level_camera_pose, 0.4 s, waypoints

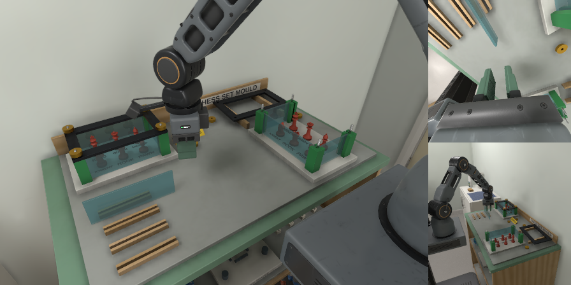R -64 357 474, -1 100 0, -15 0 99, 22. Base. Camera 495, -1 58 81, 100 1 0
R484589369499600500485500599022 B500500500

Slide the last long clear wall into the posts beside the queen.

R464591361499600501454499589022
